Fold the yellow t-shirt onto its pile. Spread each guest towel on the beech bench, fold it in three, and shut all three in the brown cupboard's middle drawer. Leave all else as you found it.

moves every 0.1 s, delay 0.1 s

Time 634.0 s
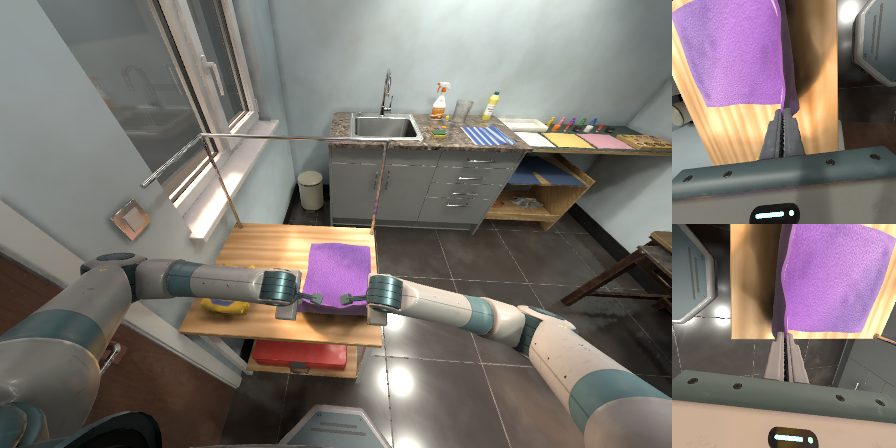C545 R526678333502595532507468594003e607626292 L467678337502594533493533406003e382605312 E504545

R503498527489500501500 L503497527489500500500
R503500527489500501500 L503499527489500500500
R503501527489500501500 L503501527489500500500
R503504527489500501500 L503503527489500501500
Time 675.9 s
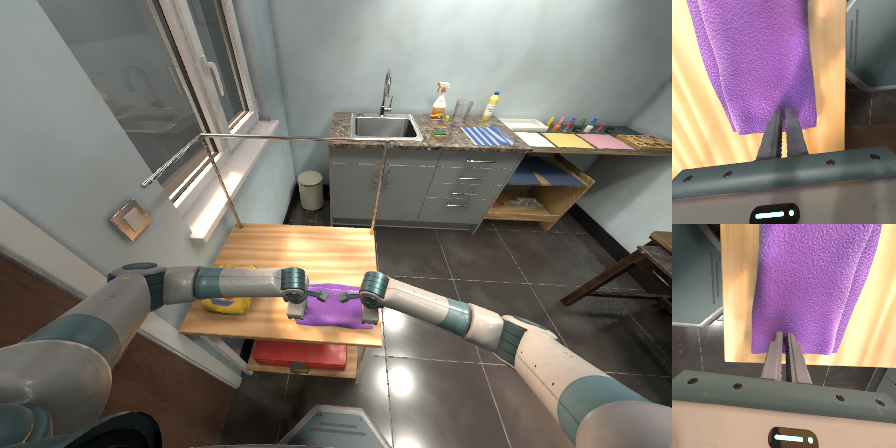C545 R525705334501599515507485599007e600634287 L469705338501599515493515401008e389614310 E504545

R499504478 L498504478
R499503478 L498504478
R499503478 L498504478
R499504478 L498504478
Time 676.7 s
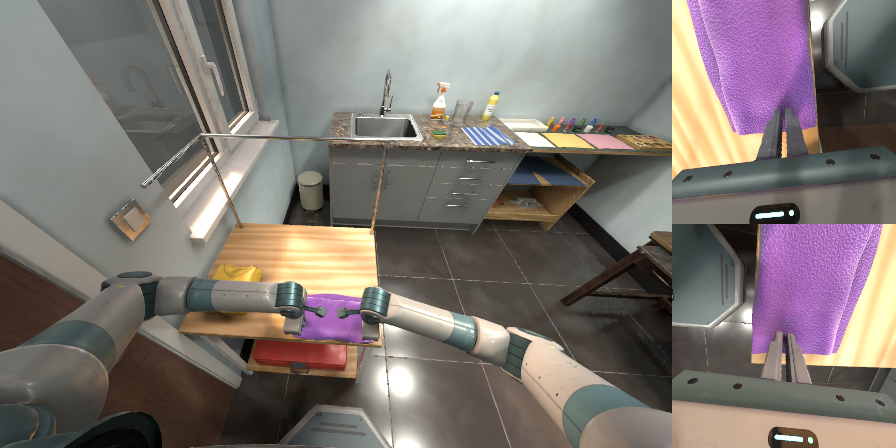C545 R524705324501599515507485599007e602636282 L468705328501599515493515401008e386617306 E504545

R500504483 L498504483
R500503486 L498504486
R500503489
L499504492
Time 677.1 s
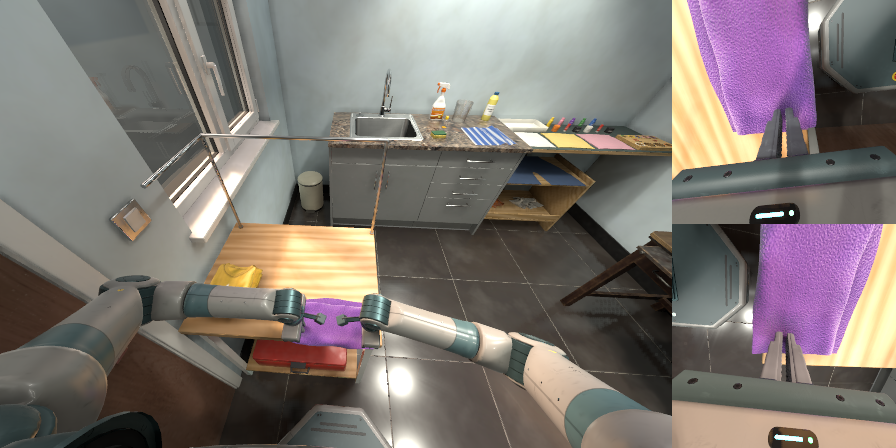C545 R524705319501599515507485599007e603637280 L468705323501599515493515401008e385618305 E504545

hold
hold
hold
R500501497 L499502496
R500499496500500500504 L498499495500500501504
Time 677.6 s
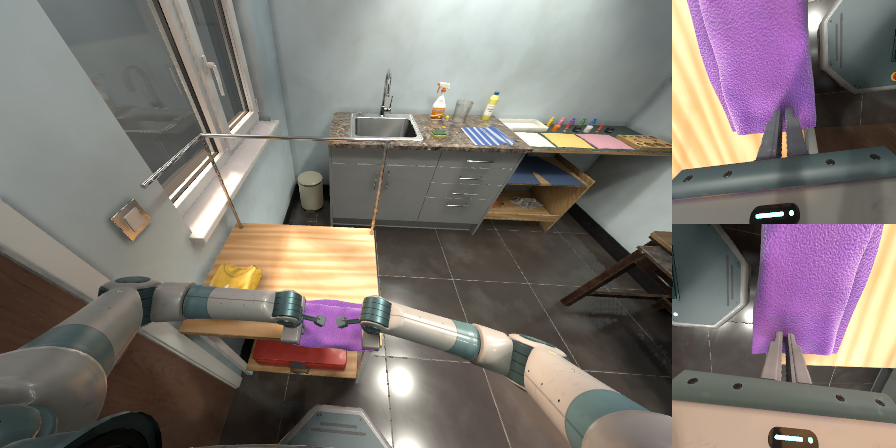C545 R523705318501599514507486599007e603637280 L468705322501599515493515401008e385618304 E504545

R501495496 L498496495
R501492496501500500507 L498493494501500501504
R501488497502500499500 L498489495502500500500
R500486498504500499504 L499487496504500500505
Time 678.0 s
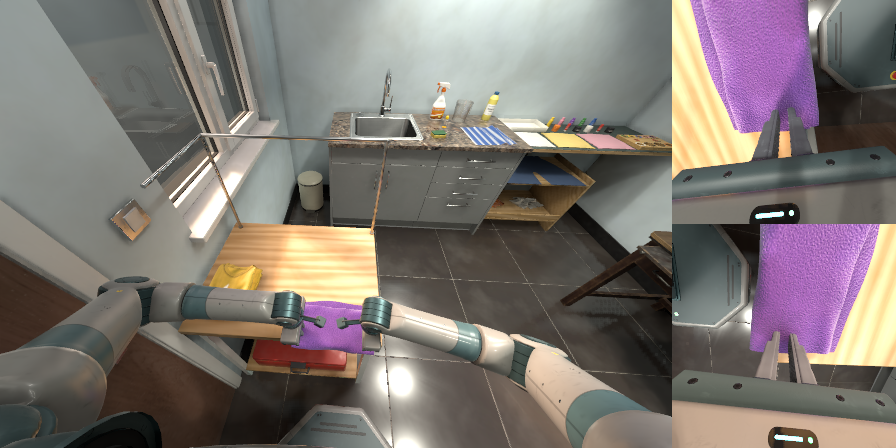C545 R524704317501599515507485599015e603637279 L468704321501599515493515401015e385618304 E504545

R500485499507500499500 L499485498506500500500
R500485500509499499503 L500485499508500500503
R500487500509499499500 L500486500509500499500
R500488501509500500500 L501488501509500499500
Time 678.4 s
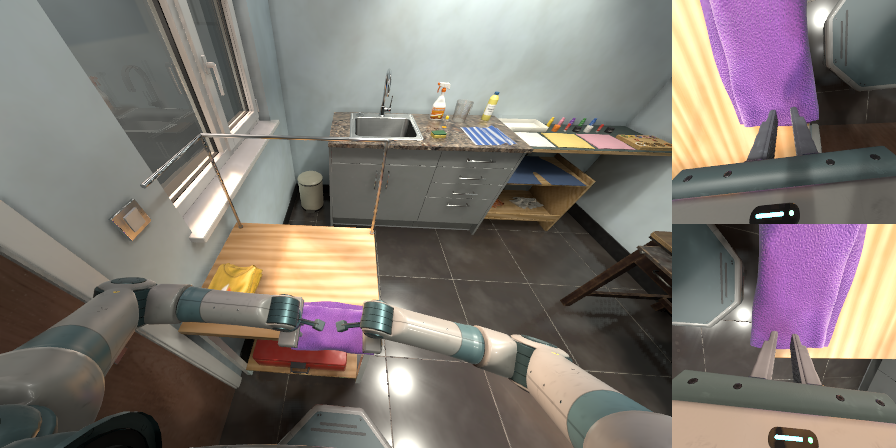C545 R524699317502598522507478597022e604637279 L467699320501598522493522403023e384618303 E504545

R500491501507500500500 L501491501507500499500
R500493501505500500500 L500494501506500500500
R500496500503500500500 L500496500
hold
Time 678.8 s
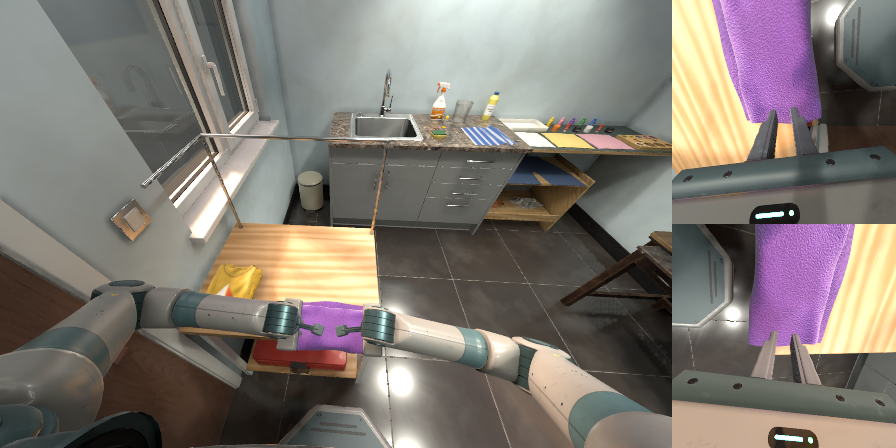C545 R524696317502596529506471595022e604637278 L468697321502595530493530405023e383618302 E504545

hold
hold
B499500500
B491500500
B476501500
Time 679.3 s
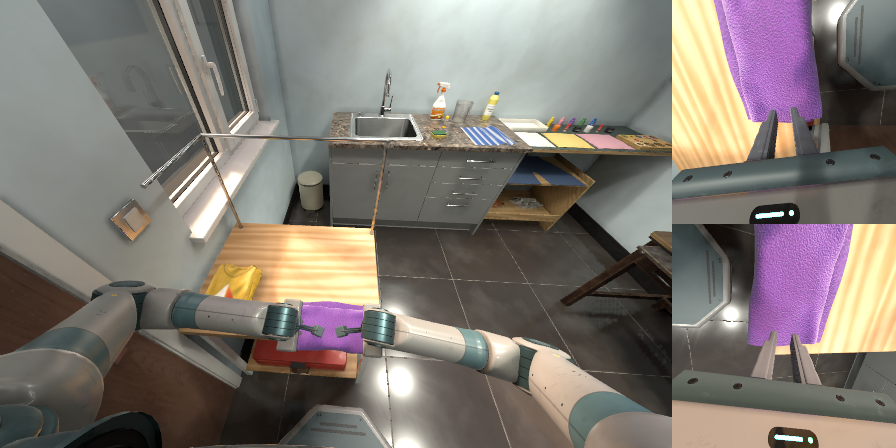C545 R524696317502595530506470595022e604637278 L467696321501595530493530405023e383618302 E504545

B461502500
B451502501
B447502501
B451502501
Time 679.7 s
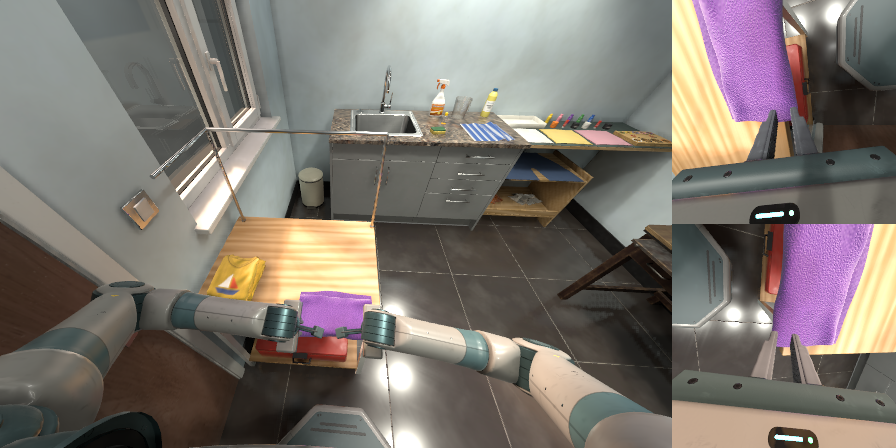C546 R523696316502595530506470595022e604637276 L467696320501595530493530405023e383618300 E504545

B462501500
B478500500
hold
R501501504500500500500
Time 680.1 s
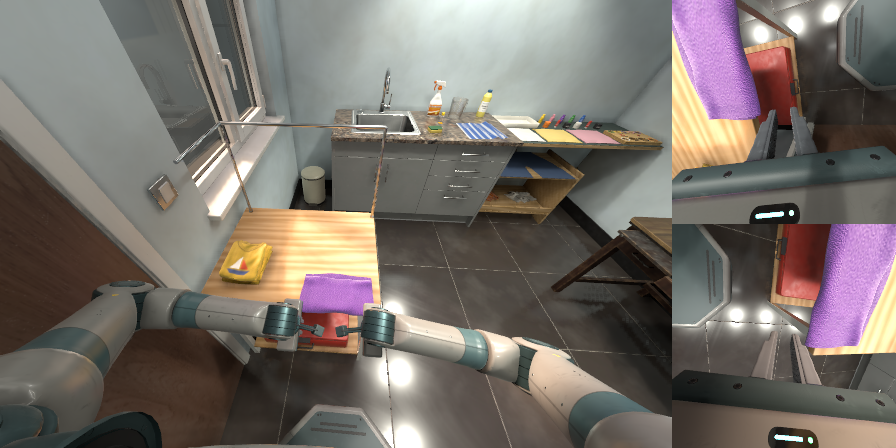C545 R524696319502595530506470595022e605638281 L468696323502595531493531405023e383619305 E504545

hold
R500499498
hold
hold
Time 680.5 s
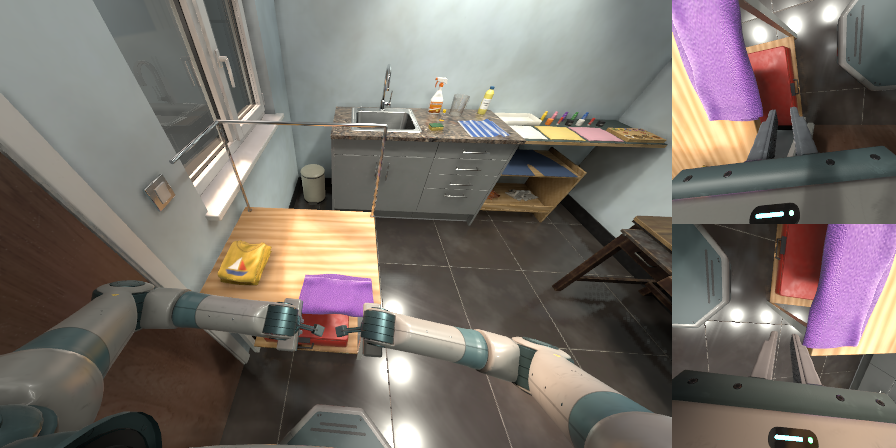C546 R524696317502595530506470595022e604637277 L467697321501595530493530405023e383618301 E504545

hold
hold
hold
hold
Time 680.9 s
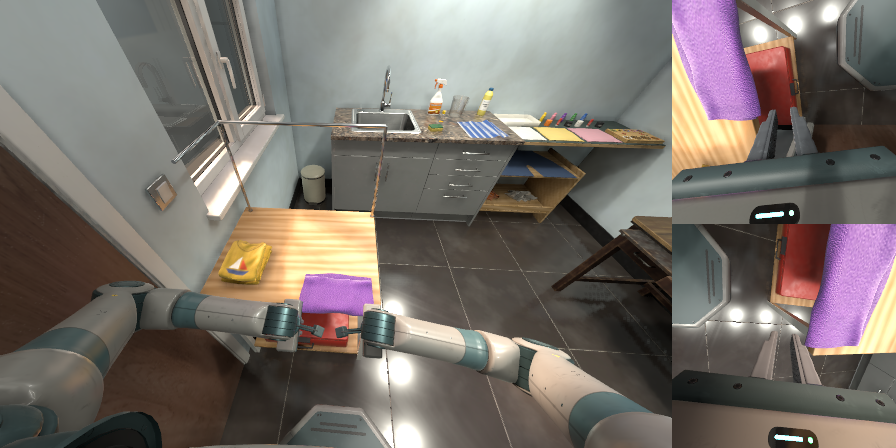C545 R524696317502595530506470595022e604638278 L467697321501595530493530405023e383618302 E504545

hold
hold
hold
R500499500502500500504 L501499500502500500504
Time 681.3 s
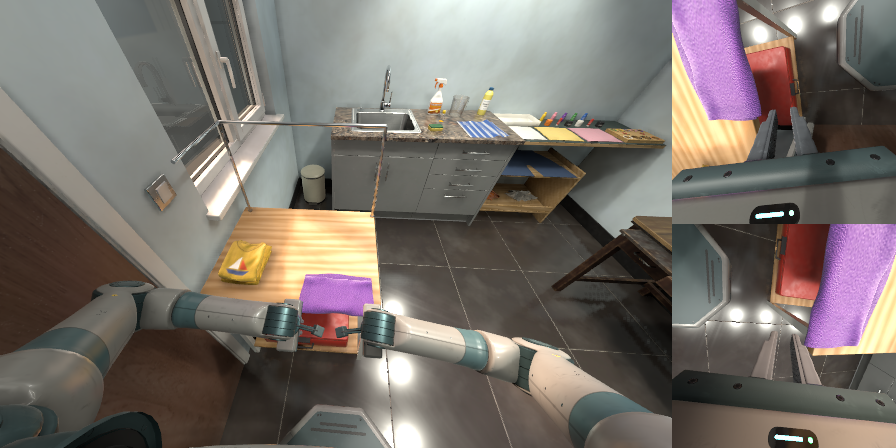C545 R524696317502595530506470595022e604638278 L467696321501595530493530405023e383618302 E504545

R501499501505500500508 L501499501505500500508
R501500502509500500500 L502500502509500499500
R502500503512500499505 L502500502512500499505
R502501504515500499500 L503501504514500499500
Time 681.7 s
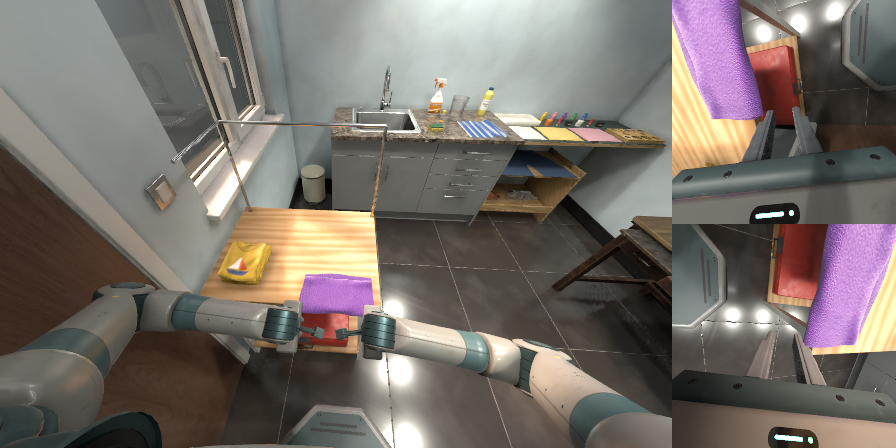C545 R524696318503593536506464593035e605638276 L468697322502593536493536407036e383620300 E504545

R502501504516500499506 L503501505516500499506
R502502506518500499500 L503502506518500498500
R502503505518500499505 L503502506519500498505
R502503506518500499500 L503503506519501498500
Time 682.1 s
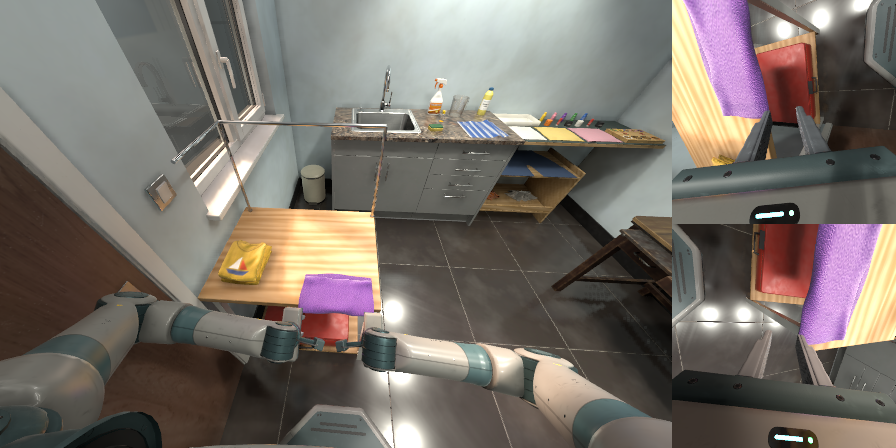C545 R524697320504587549506451587041e606640273 L468697323503587549494549413042e384623297 E504545

R502503506519500499505 L502503506518501498505
R502504506519500499500 L502504506518500499500
R502504506519500499505 L502504506518500499505e506514487
R501504505518500499500 L502504506519500499500e507514488
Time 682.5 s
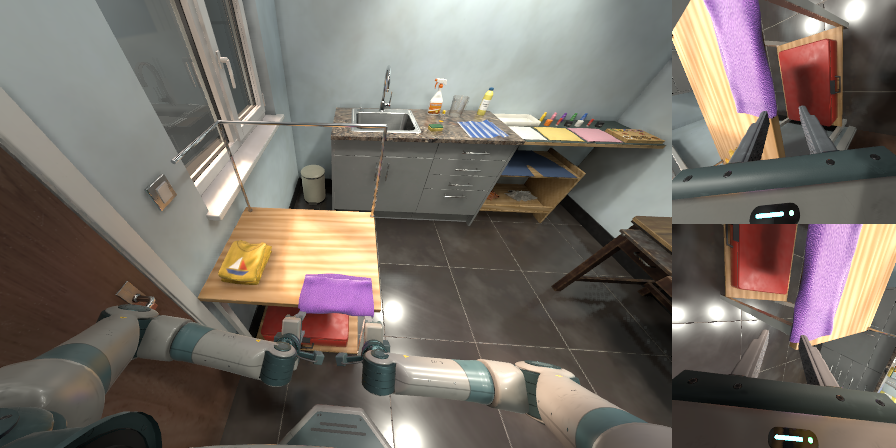C545 R525699322505574567505433574056e606643266 L469699326505574567495567426057e385630291 E504545

R501504505518500499504 L501504506519500498504
R500505506518500499500e494507490 L501505506519500498500
R500506505519500498503e493507491 L501506506518500498503
R500507506519499498500 L501507506518501499500
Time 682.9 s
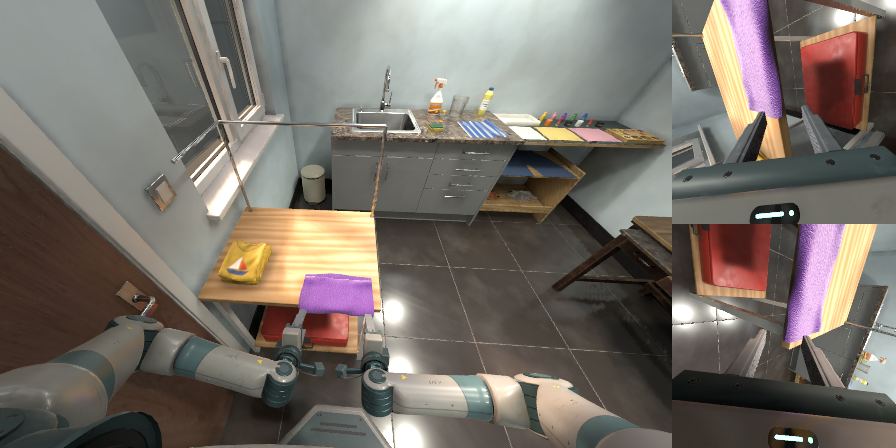C545 R525700324506559580505420559063e604645263 L469701328505559581496581441064e387634287 E504545

R500509506518499498504 L501508506518501499503
R501510507518500499500 L501509505518500499500
R500510506518500499500 L501510506518500499500
R500510506517500499500 L500510505517500499500
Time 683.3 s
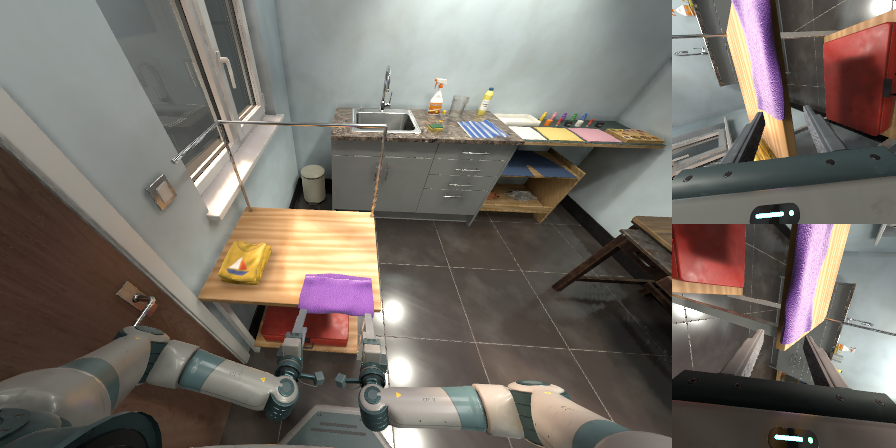C545 R526703327507542591503409542067e600648260 L470703331506542590497591458067e391639282 E504545

R501509504515500499500 L501509505515500499503
R500507503511499499500 L501507503511500499500
R500505502508499500503 L501505502508500499500
hold
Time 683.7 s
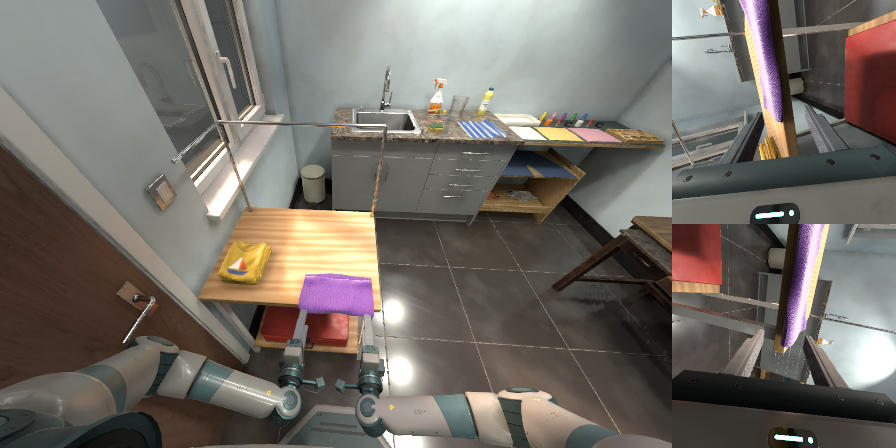C545 R526706328507528596502404528067e597650258 L470706333506528596498596472070e395642280 E504545

R500501500502500500500 L500501500503501500500
hold
hold
L500499499500500500500
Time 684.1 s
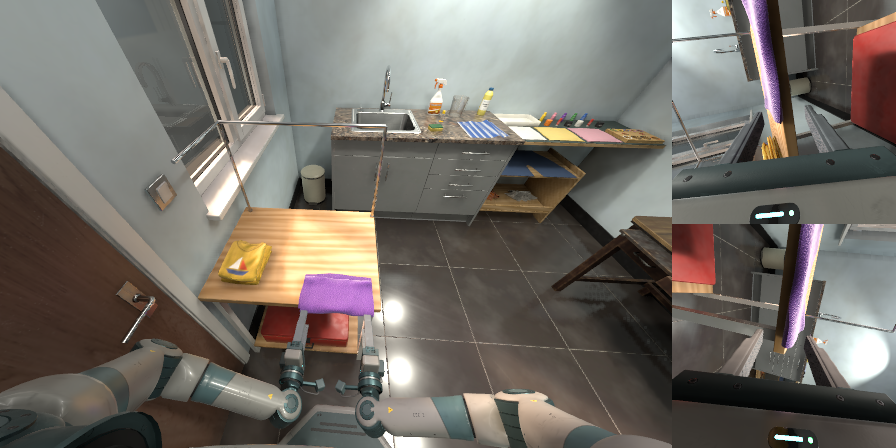C545 R526707329507524597502403524070e596651258 L470707333507524597498597476070e396643279 E504545

hold
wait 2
R501499501 L500500502e502499505
R501500504 L500500504
R501501508 L500501508
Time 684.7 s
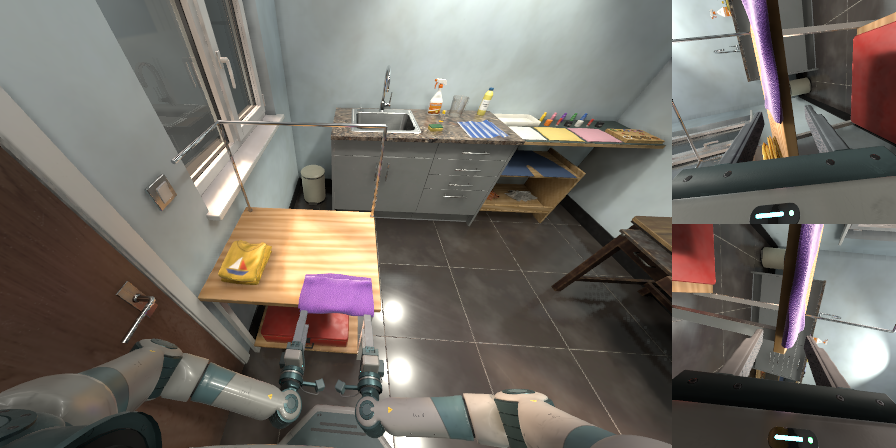C545 R526707329507525597502403525070e596651258 L470707333507524597498597476070e396643279 E504545

R501501511501500500500 L501501511
R501501514 L501502513500499500500
R502501515e497497511 L501501515
R502501516 L501501516
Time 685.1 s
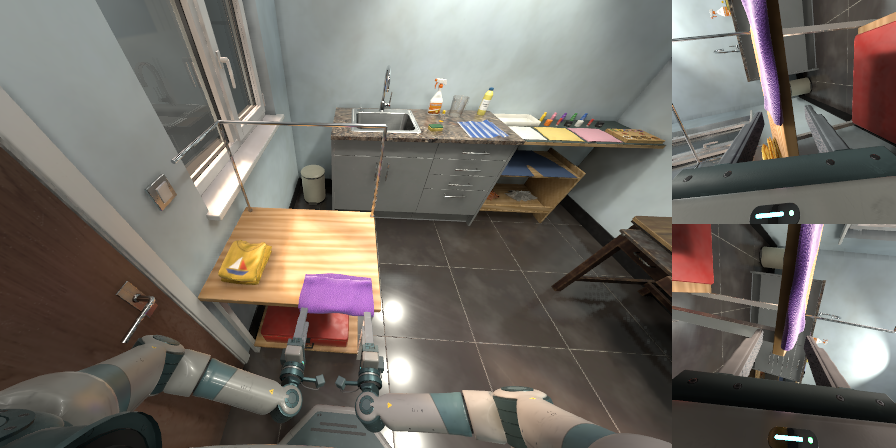C545 R526707333507524597502403524070e595650260 L470708337507524597498597476070e397642281 E504545

R501501516 L501501517
R501501515 L501501516
R501501514 L501501513
R501500510 L501500510
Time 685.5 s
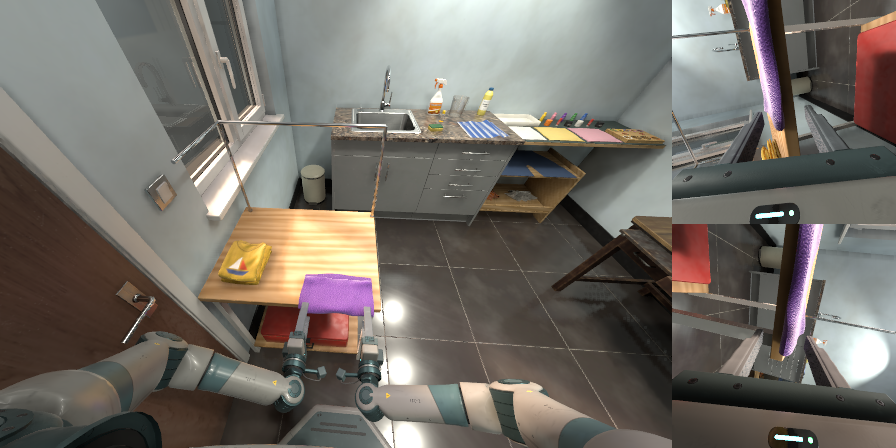C545 R526708337507524597502403524070e594650262 L470708341506524597499597476070e398642283 E504545

R501500507500500500490 L501500507500500500491
R501499504 L501499504
R501498502500500500489 L500497502500500500490
R500497501 L500496501
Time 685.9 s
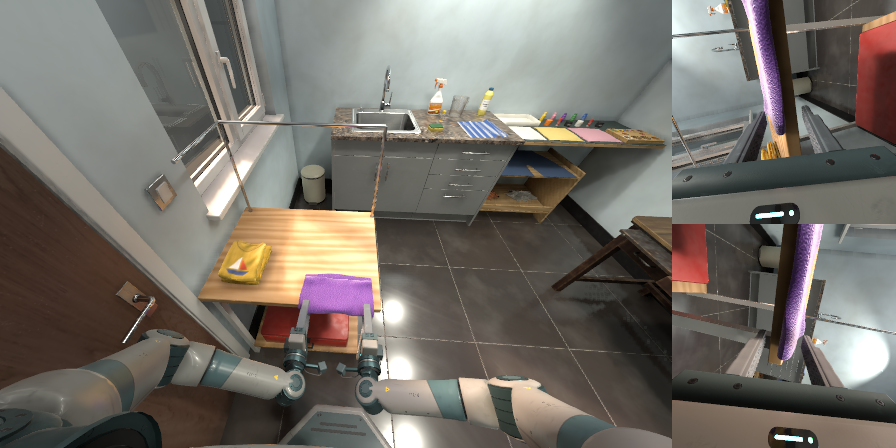C545 R527708340507524597502403524060e594649264 L471709344506524597499597476061e398642284 E504545

R500496500500500500491 L500496500500500500490
R500496500 L500496500
R501495500500500500490 L500496500500500500490
L500495500
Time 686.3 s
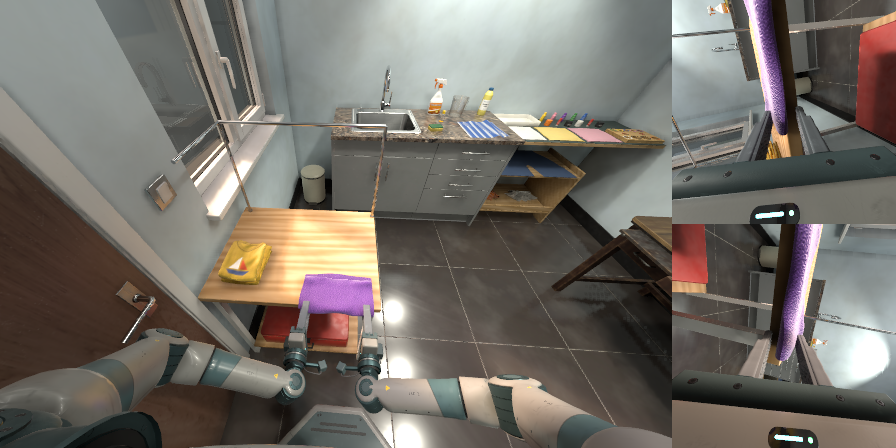C545 R527707341507524597502403524031e594649264 L471708345506524597499597476031e398641284 E504545

R500496500
hold
hold
hold
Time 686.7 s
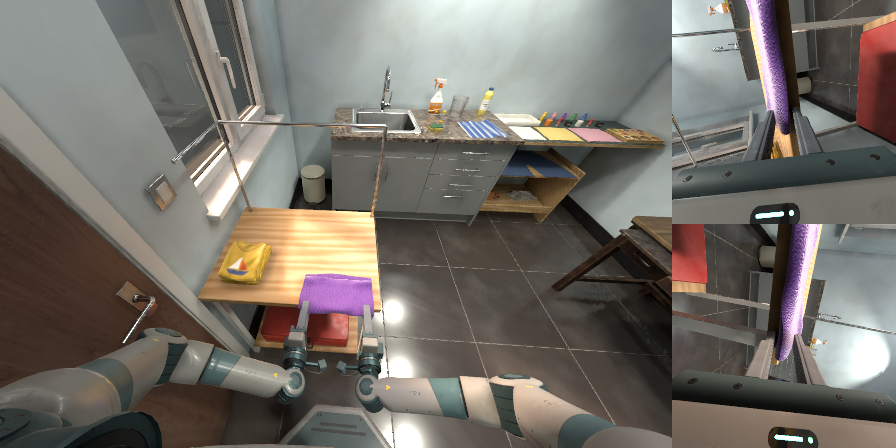C545 R527707341507524597502403524031e595649264 L471707345506524597499597476030e397641285 E504545

R500498499500500500490 L500498500500500500491
hold
R501498499
hold
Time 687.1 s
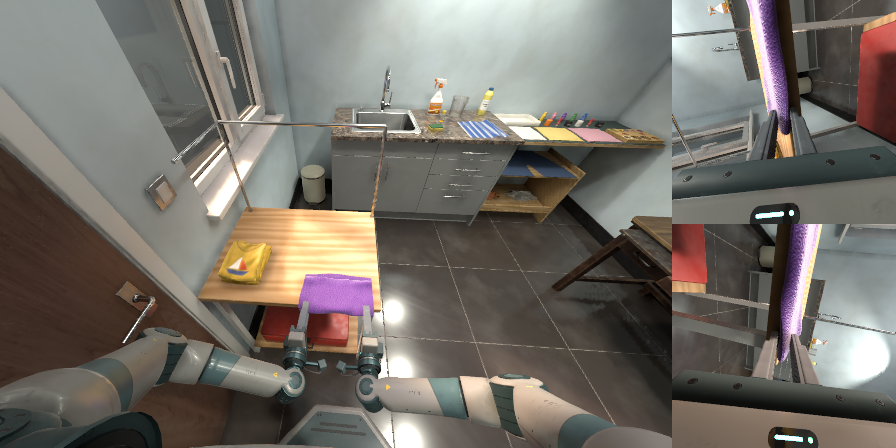C545 R526706341507524597502403524021e595649264 L471707345506524597499597476021e397641285 E504545

hold
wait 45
R500499499500500500490 L500499499500500500490
R500499499500500500490 L500499499500500500490
R500499499500500500491 L500499499500500500490
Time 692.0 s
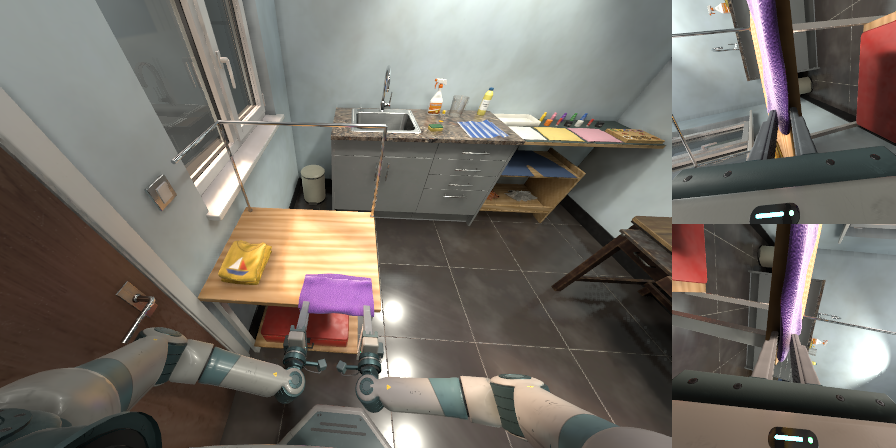C545 R527706341507524597502403524012e595649264 L471706345506525597499597476012e397641285 E504545

R500499499500500500494 L500499499500500500494
R500499499500500500494 L500499499500500500495
R500500499
hold
hold
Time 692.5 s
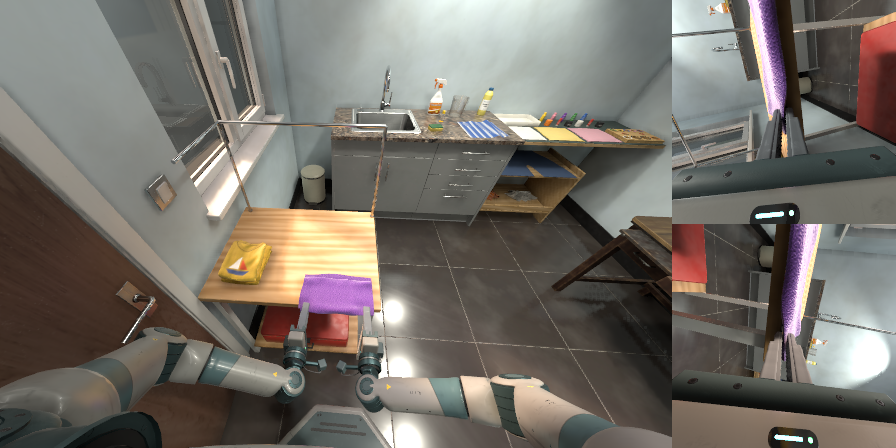C545 R527706341507524597502403524008e595649264 L470706345506525597499597475008e397641285 E504545

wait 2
R500497500499500500500 L501497500499500501500e499497506
R500494501497500500500 L501493500498500501500e497494508
R500489502495500500500 L501489502495500501500
R500485504493500501500 L501485503493500501500
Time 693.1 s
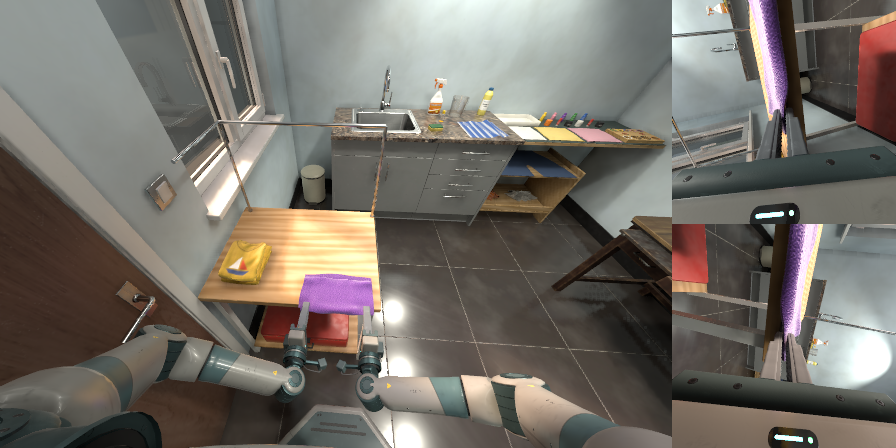C545 R527705341507526596502403526008e596648264 L471705345506526596498597474008e397640286 E504545

R500481504491500501500 L501481504491500501500
R501479505490500501500e514488514 L501478504490501501500
R501477505489500501500 L501477504489501501500
R500477505489500501500 L501477505489501501500
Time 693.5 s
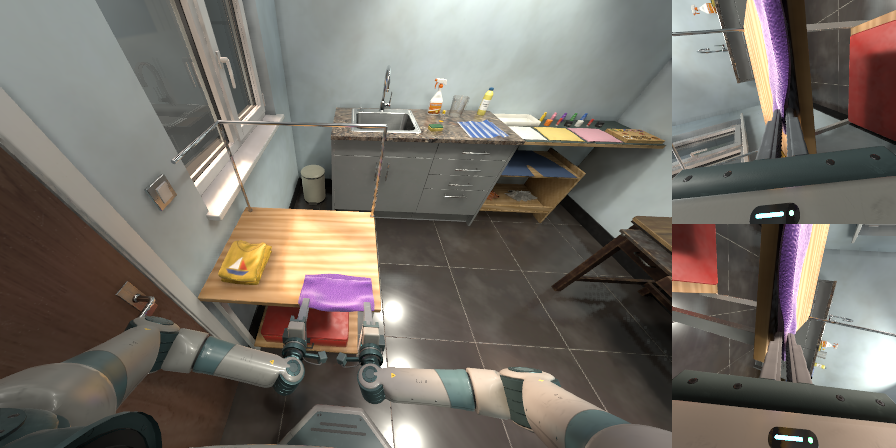C545 R527700343507535593503406535008e600646267 L471700347506536593497593464008e393636289 E504545

R501477505488500501500 L501477505489500501500
R501477504488500501500 L501477505489500501500
R501476505487500501500 L501477504488500501500
R500477504487500501500 L501476505487500501500e492479520
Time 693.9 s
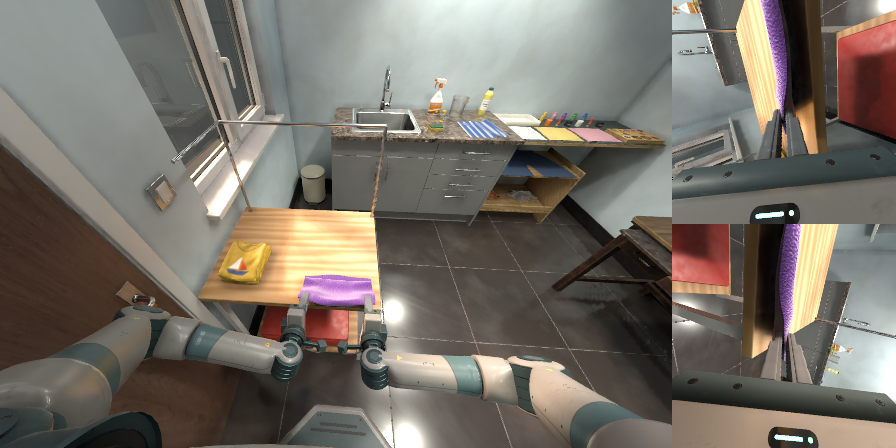C545 R527692345506549587504413549008e604641272 L471692349506548587496587452008e388629294 E504545

R500477505487500501500 L501477505487500501500e493478521
R500477505487500501500 L500476505487500501500
R501477505487500501500 L500477504487500501500
R500477503487500501500 L501477503487500501500
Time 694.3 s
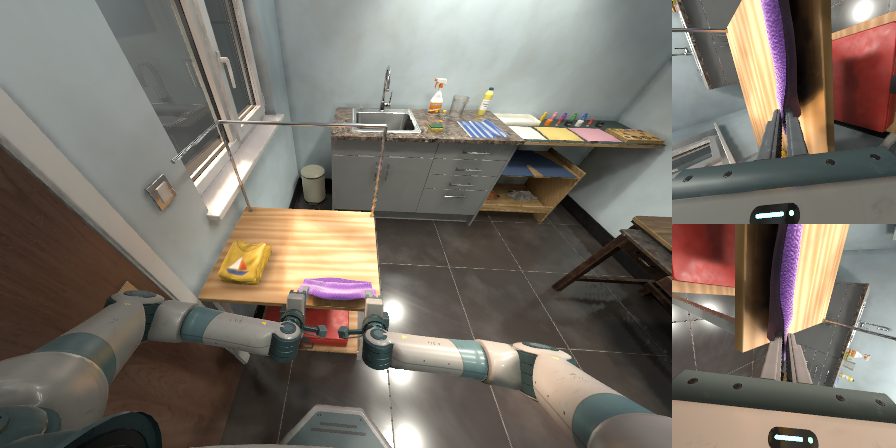C545 R527685346506561579505420560008e606637278 L471685350506560580495580440008e386622300 E504545

R500476502487500501500 L501476502487500501500
R500476501486500501500 L501476502487500501500
R500475501486500501500e500483525 L500476501486500501500
R500476500486500501500 L500476500486500501500
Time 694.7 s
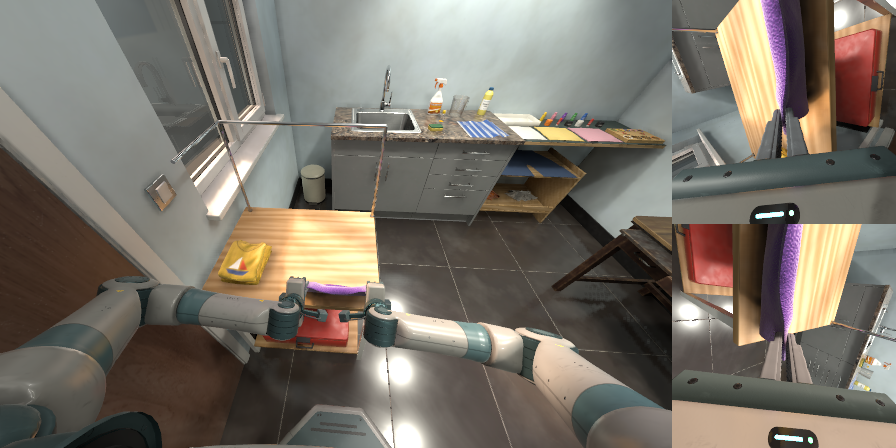C545 R527678347505572570505430571008e607632284 L471678351505571570494570429008e384616306 E504545

R500476499486500501500 L501475499485499501500
R500476498486500501500 L501476498485499501500
R500477498486500501500 L501477497486500501500e502476519
R500479498488500500500 L500479498488500501500e501477517
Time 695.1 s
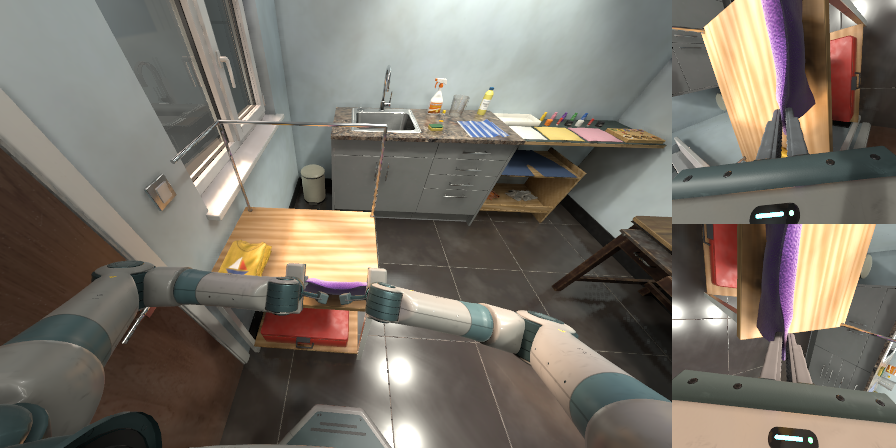C545 R527670347504581558506442581008e606627290 L471670351504581558494558419008e384609311 E504545

R500484497490500500500 L500483497491500501500
R500488498493500500500 L500488497493500501500
R500493498 L500493497
hold
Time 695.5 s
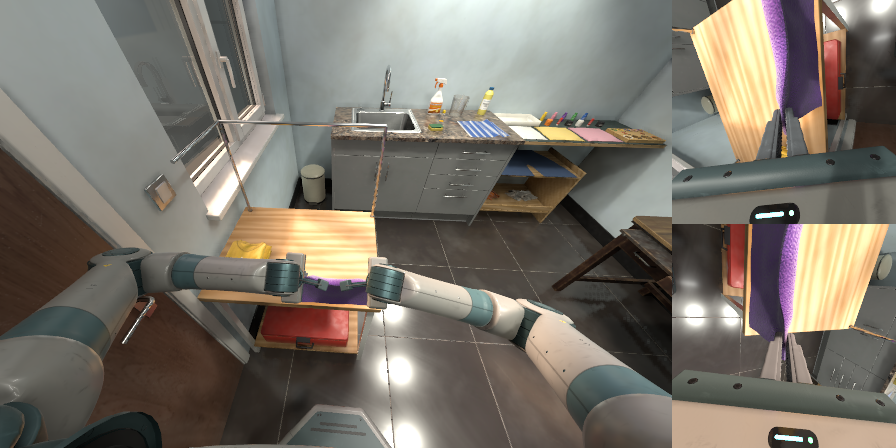C545 R527666347504586551506449586008e606625294 L471666350503586551493552415008e384605314 E504545

L501497499499500500500
R500499498499500500500
hold
R500499499
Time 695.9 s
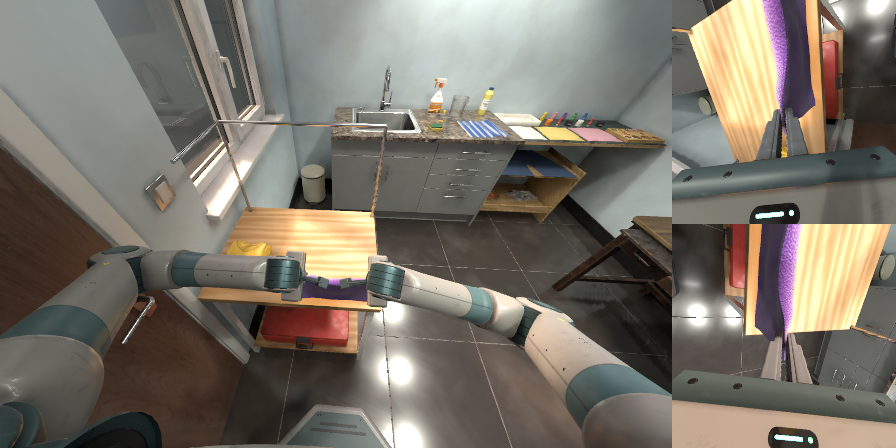C545 R527666347504586550506450586008e605625294 L471666350503586550493551414008e385604315 E504545

hold
hold
hold
hold
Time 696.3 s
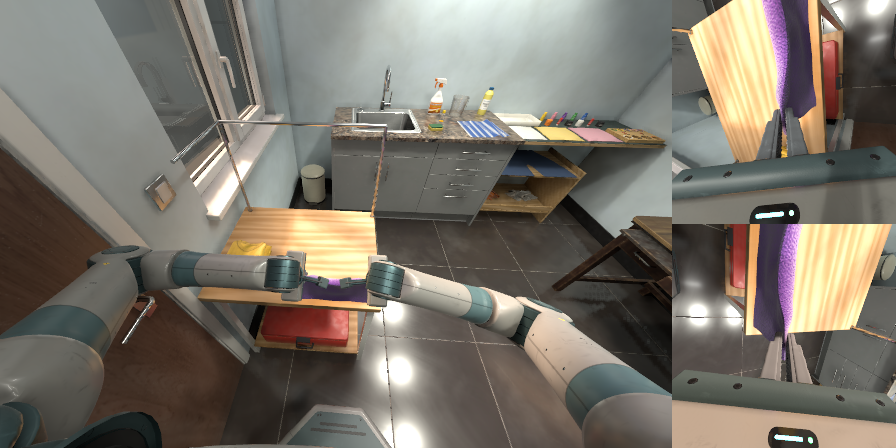C545 R527666347504587550506450586008e605625295 L471666350503586550493551414008e385604315 E504545

hold
hold
hold
hold
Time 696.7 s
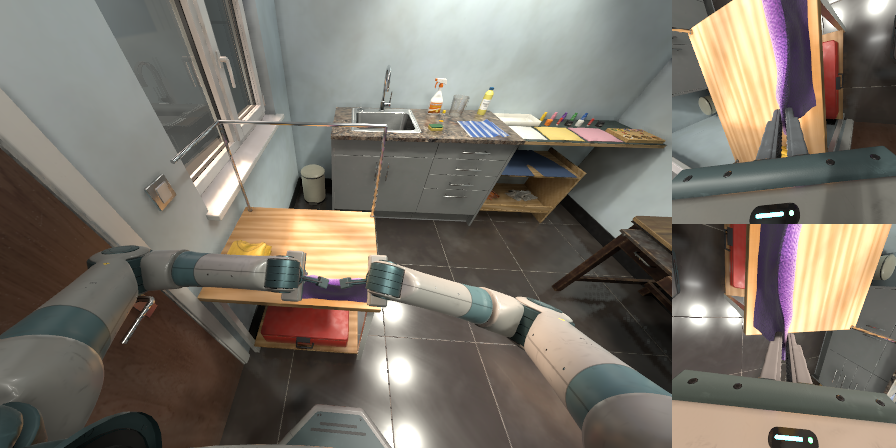C545 R527666347504587550506450586008e605625295 L472666350503586550493551414008e385604315 E504545

hold
hold
B501499498
B503498492
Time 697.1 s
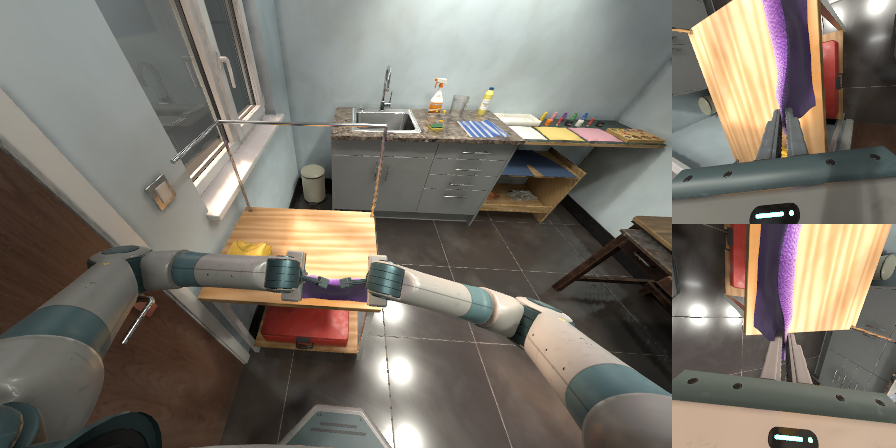C545 R527666347504587550506450586008e605625295 L472666350503586550493551414008e385604315 E504545

R501499499 B506495483
B509493475
B511490467
B514488459
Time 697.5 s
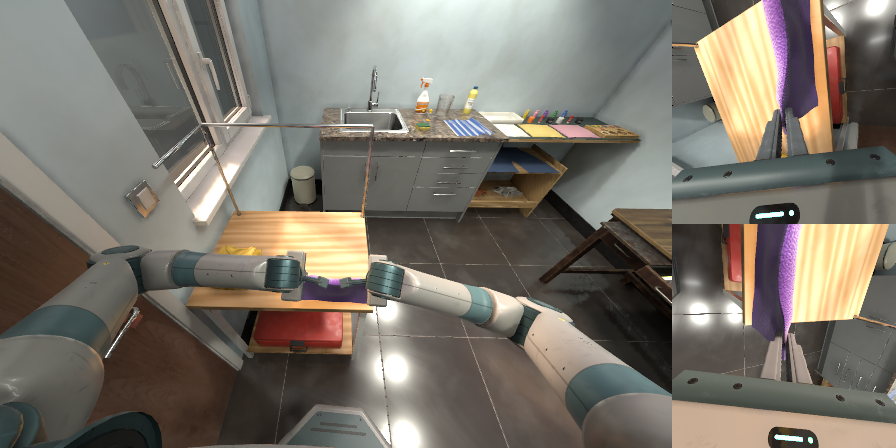C545 R527666347504587550506450586008e604625296 L472666351503586550493551414008e384604313 E504545

B517485451
B519483444
B520481438
L501499499 B522479433
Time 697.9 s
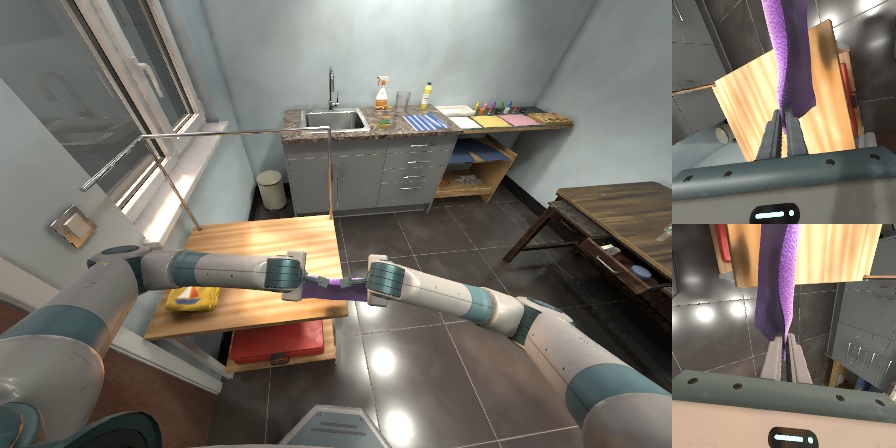C545 R527666347504587550506450586008e606624294 L472666351503586550494550414008e385604315 E504545

B524478429
B525477424
B526476420
B527474418
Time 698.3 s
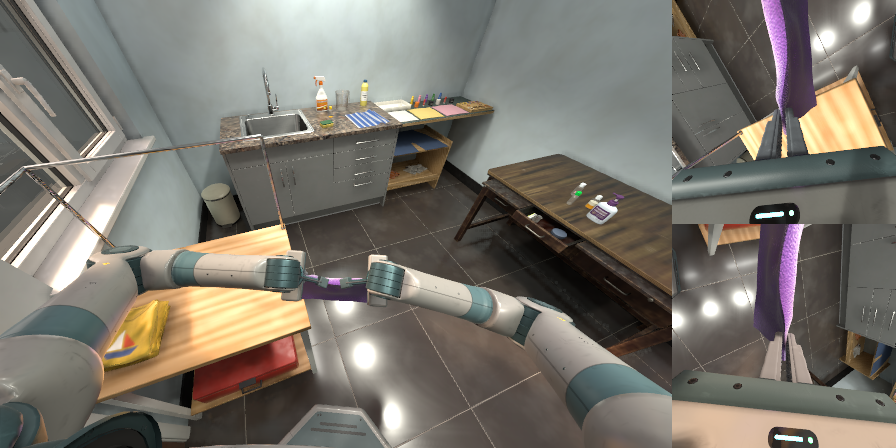C545 R527666347504587550506450586008e602624296 L472666350503586550494550414008e381604309 E504545

B528474417
B528474416
B527474416
B527474418
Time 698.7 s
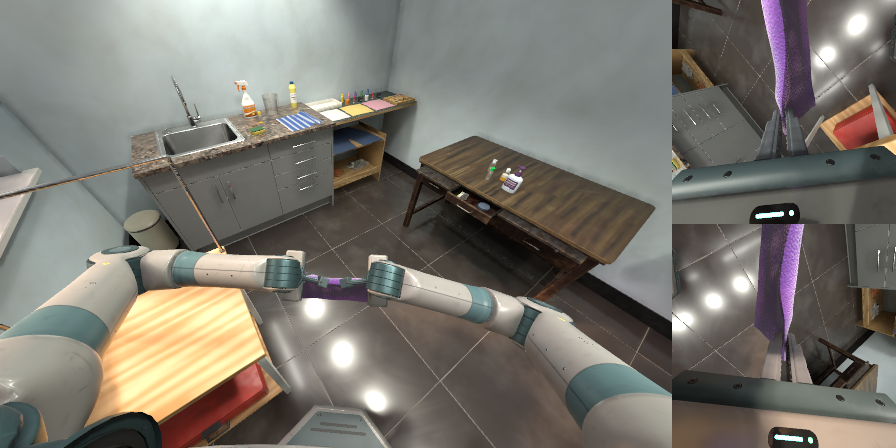C546 R527666346504587550506450587008e601624296 L471666350503586550494550414008e380604309 E504545

B527475420
B526476422
B524477426
R500499498501501500500 B523479431
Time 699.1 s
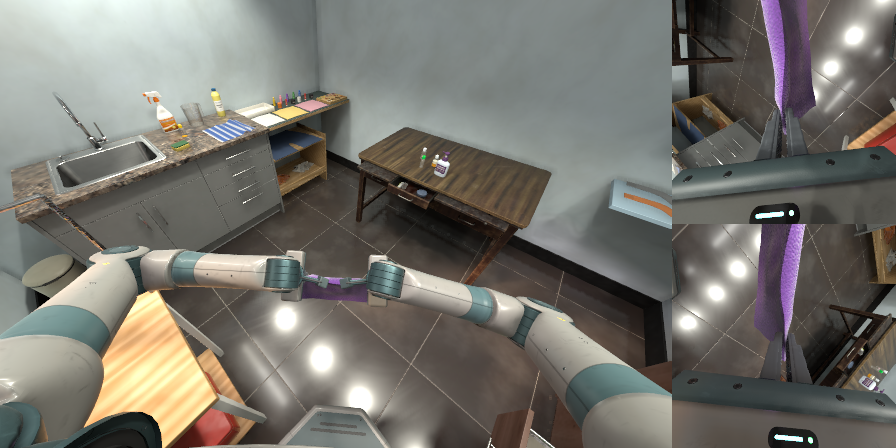C546 R527666346504587550506450587008e602624296 L471666350503586550494550414008e381604309 E504545

B521481436
R500499498 B519482441
B517484448
B516487456
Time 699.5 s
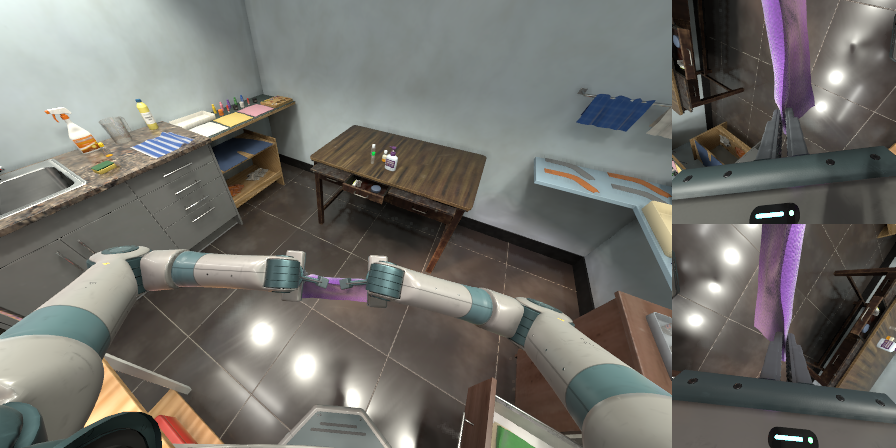C545 R527666346504586550506450586008e605625294 L471666350503586550494550414008e384604314 E504545

B513489463
B510491471
B507494479
R499498498 B504497487
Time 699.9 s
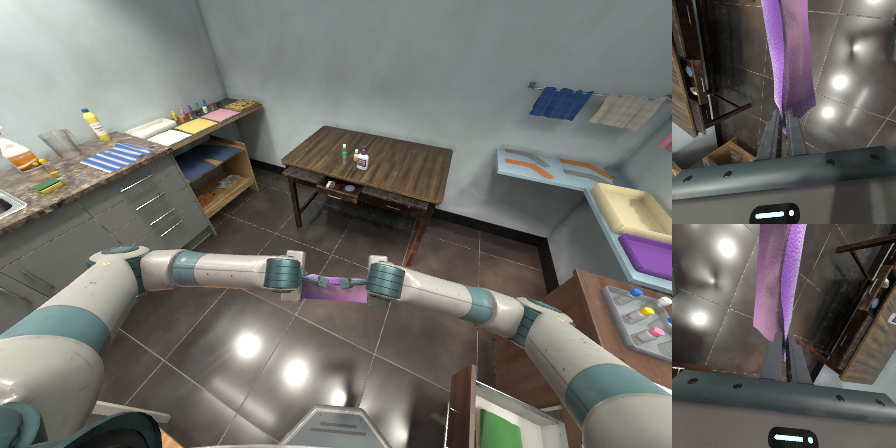C546 R527666346504586550506450586008e604625294 L471666350503586550494550414008e383604313 E504545

hold
B501501496
B503502492
B505503485
